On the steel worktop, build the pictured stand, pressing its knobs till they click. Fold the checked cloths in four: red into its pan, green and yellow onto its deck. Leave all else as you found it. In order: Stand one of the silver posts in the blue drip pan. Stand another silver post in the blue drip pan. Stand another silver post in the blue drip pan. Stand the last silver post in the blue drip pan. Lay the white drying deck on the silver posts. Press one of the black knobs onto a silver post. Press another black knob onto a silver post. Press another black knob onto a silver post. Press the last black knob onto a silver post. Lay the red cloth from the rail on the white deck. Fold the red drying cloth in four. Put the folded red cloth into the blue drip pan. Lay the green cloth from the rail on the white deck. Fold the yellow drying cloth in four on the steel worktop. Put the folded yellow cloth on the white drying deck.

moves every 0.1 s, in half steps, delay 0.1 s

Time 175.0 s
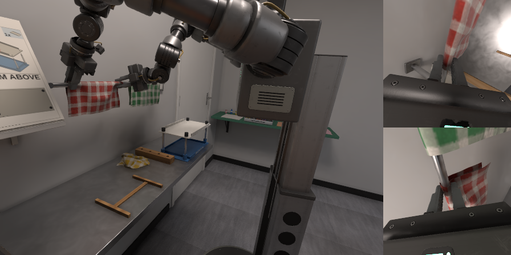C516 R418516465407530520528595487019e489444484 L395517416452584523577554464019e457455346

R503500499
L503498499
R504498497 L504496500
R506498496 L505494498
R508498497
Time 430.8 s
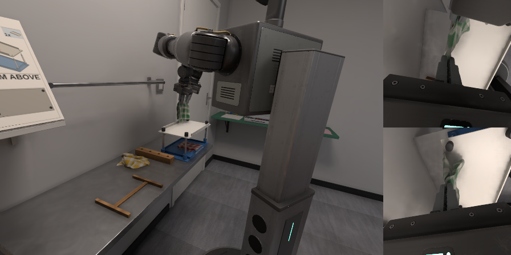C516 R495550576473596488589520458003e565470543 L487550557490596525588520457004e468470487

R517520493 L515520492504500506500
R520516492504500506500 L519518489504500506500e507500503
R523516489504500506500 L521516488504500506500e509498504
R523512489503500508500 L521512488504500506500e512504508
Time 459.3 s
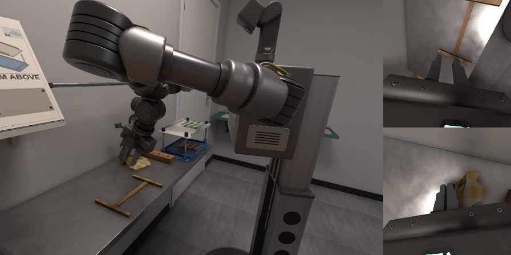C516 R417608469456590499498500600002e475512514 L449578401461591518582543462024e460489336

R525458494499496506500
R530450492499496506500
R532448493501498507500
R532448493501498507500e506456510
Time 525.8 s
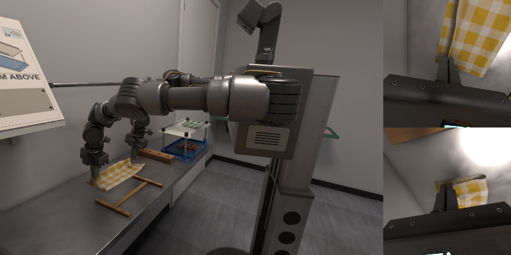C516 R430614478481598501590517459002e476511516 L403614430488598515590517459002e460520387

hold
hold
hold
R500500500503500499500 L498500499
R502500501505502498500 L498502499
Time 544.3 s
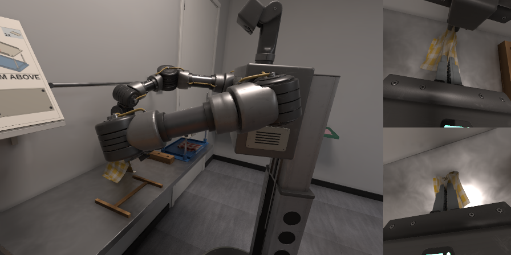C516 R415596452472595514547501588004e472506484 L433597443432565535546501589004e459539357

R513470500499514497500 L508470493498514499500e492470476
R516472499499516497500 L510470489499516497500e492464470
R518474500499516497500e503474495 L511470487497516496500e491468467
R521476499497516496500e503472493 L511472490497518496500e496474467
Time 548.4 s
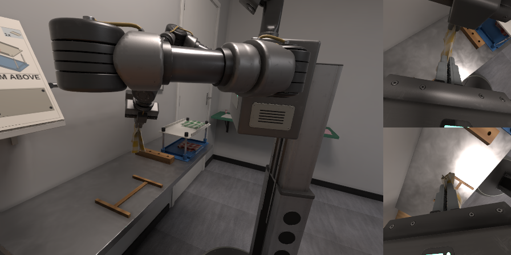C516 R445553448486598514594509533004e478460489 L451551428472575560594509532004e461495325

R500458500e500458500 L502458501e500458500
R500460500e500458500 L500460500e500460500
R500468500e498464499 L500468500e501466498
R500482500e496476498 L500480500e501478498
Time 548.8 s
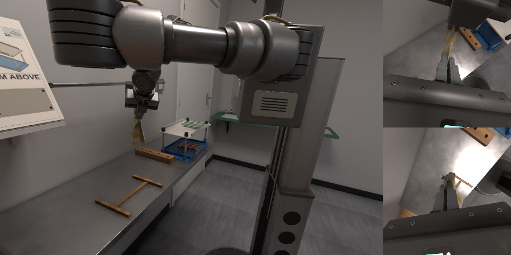C516 R444544448486598514594509533004e478451489 L451543428472575560594509532004e461486325

hold
L500500500
hold
hold
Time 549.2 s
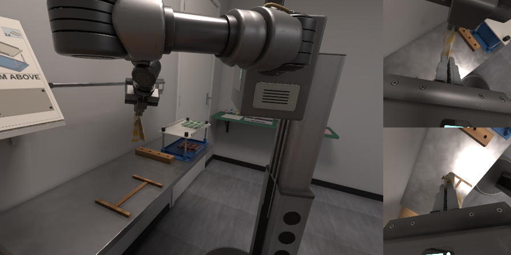C516 R444542448486598514594509533004e477448488 L451540428472575560594509532004e461484325

R502498501
B500500499
B500500493
B500500482
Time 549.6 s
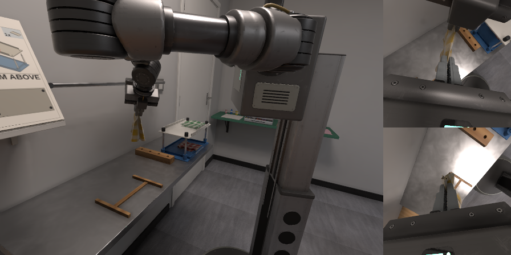C516 R445542448486598514594509533004e477448488 L451540428472575560594509532004e461484325

B500500468
B500500455
R501500507 L501500507 B500500444
R502498505498502499500 B500500434
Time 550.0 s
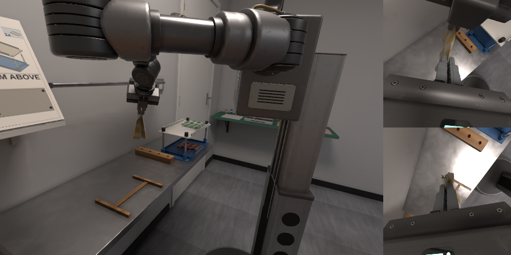C516 R447542458487598515596509525004e483448496 L452540438477575563597509525004e454484335

R503498504 B500500427
B500500423
R502500501 L502498501 B500500420
B500500420
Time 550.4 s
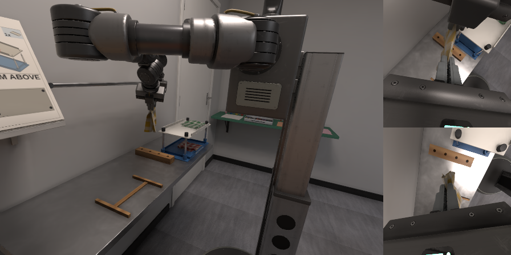C516 R457542484491598517600508504004e500448514 L458540463490575566600509505004e439484361

B500500422
B500500428
B500500436
B500500444
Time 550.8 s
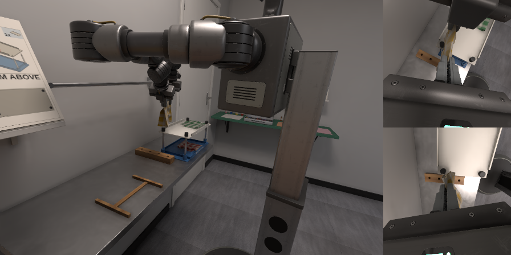C516 R474542509495598518598508482003e523448528 L471540488505575566598509483004e429483393

B500500456
L498500495 B500500469
R497498496 B500500482
hold
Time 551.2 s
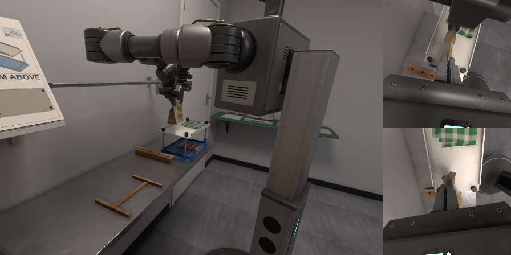C516 R487542521497598519595509469003e538448534 L481540502514575565595509470004e427483413

R495500496 L497498496
R497500496
R501500498
hold
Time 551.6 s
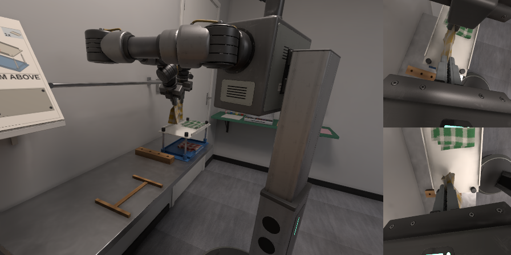C516 R488542522498598519594508468003e539448534 L481540502515575565594509468004e426484415

hold
hold
hold
hold
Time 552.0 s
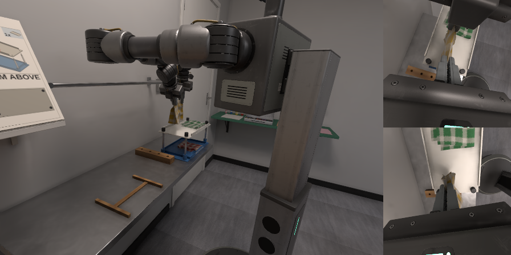C516 R488542522498598519594508468003e539448534 L481540502515575565594509468004e426483414

hold
hold
hold
hold
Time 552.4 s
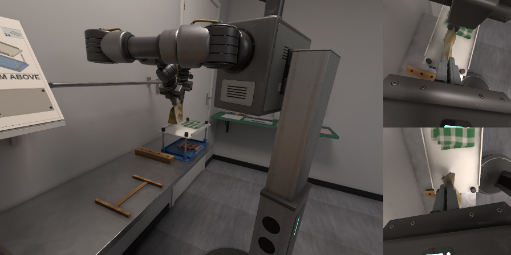C516 R488542522498598519594508468003e539448534 L481540502515575565595509468004e426483414

hold
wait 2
R501500503 L500500504501502503500
R501502507501502503500 L498502508
R500506513504506506500 L498506514502504505500
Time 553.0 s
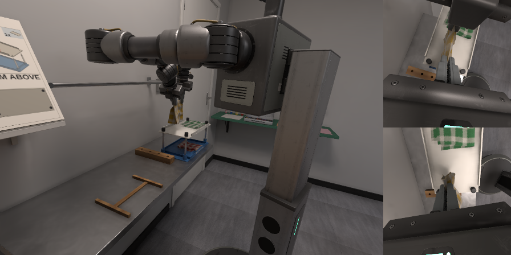C516 R488542522498598519594509468003e539448534 L481540503514575565594510468004e426483415

R498508517505508509500 L495508520503506508500
R499508521504508511500 L495510524504510511500
R499508524504508511500 L495510524506510512500
R499508524504510511500 L495510524506508512500
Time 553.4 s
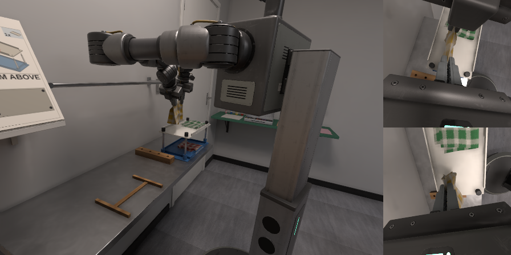C516 R488543526493597522592515464003e540449537 L480542507514574566592515464004e427485417

R498510523506510512500 L495508524506508512500
R498510523506508512500 L495510524506508512500
R499512521505506513500 L494512522506506512500
R498514519506504514500 L495516520505504513500
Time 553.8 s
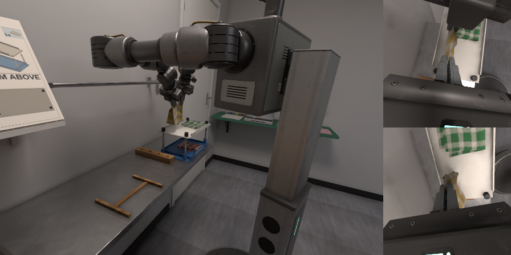C516 R487545530487596526588523459003e542451540 L479544511511573568588524459004e428487419

R498518519506502514500 L498516519506502514500
R496518518506500514500 L498518517506500514500
R497518516506500514500 L497518516506500514500
R498518514506500514500 L498518514506500514500
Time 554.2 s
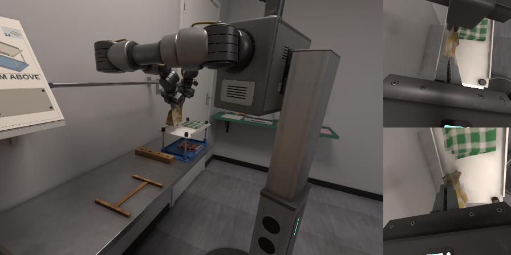C516 R487549534478593530585533459003e544453543 L478547515505571570585533460004e429491422

R498518514506500514500 L498516514506500514500
R498512513506500512500 L499512511506500510500
R499506506 L498508508504500506500
R499504502 L498504504503500504500
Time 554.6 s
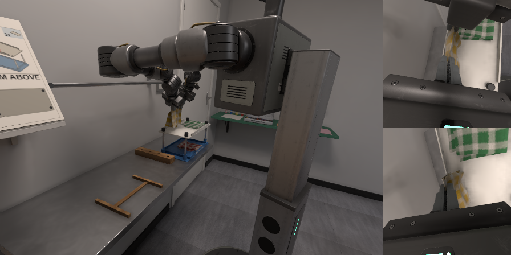C516 R486552537471590533582542460003e546456546 L478551518500568573582542461004e431494424

R500502500502500501500
R500500500
hold
hold
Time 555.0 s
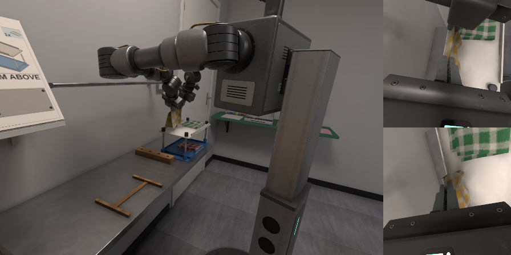C516 R486552537470589534582542461003e546457546 L477551518499568574582543461004e431495424

hold
hold
hold
R497500501 L499502502
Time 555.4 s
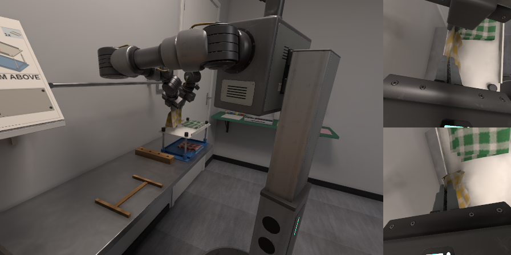C516 R486552537470589534582542461003e546457546 L478551518499568574582543461004e431495424

R495502502501500503500 L496502503501500503500
R492504503500500504500 L494504504502500505500
R491506505502500505500 L489504504502500505500
R488504507502502505500 L488506506502500505500
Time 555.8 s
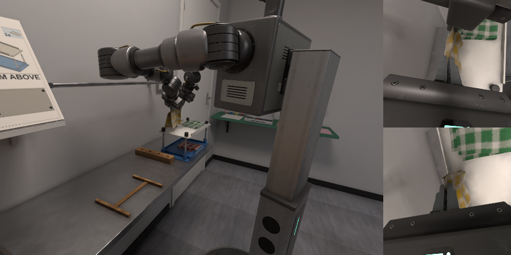C516 R485552537469589534581544461003e546457546 L477551519498567574581545462004e431496424

R488504507502502505500 L488506506502500505500
R491506505502500505500 L491508505
R495508502 L495510502501500503500
R499512502501500503500 L497512501501500503500
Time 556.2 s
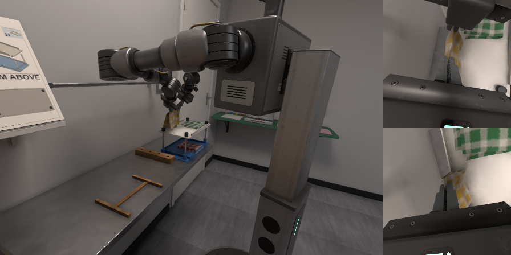C516 R483554538466587535579547461003e545459546 L474553520496566575580547462004e431497423

R500512500501500503500 L501512498
R503514499501500503500e496506498 L503512499
R503512499501500503500 L503512499501500503500e502506501
R504510497 L505512498e500508500
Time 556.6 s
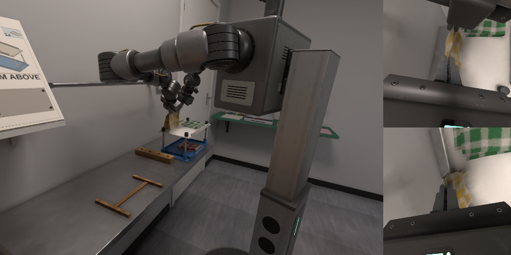C516 R483556538465586536579548461003e545461547 L475555520495566575579548462004e431500423

R506510496501500503500 L508508497e502508501
R509508495 L512506494502500501500e504506502
R512506494 L512504494503500504500
R512504494502500501500 L512504494
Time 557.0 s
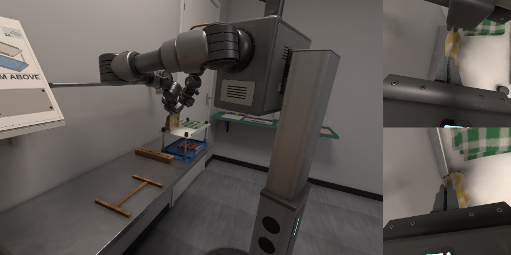C516 R484558538463586536578549462003e545462547 L476557519494565576579550463004e432501423

R512504494 L512504494
R512504493501500503500 L512504494
R514504494 L512504494501500503500
R513502495 L513504495
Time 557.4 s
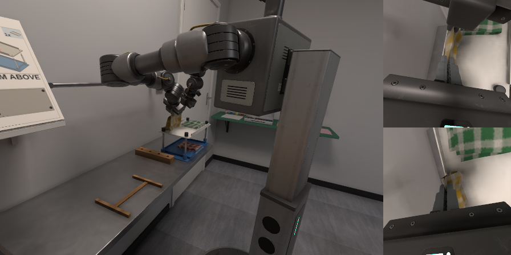C516 R486559536462585537577551462003e545462547 L478558518494565576578551463004e432502424

R513502495 L514504494
R512502494502500501500 L514504494
R512504494 L512502494
R510504494 L509502495
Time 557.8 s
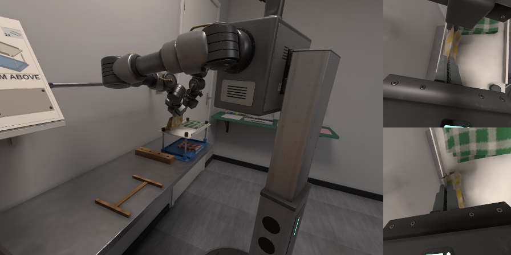C516 R489559536462585537577551462003e545463547 L481559517493564576577552463004e433503424

R506502496 L506502496
R504500497499500502500 L505502498
R503500499 L503500499501500503500
hold
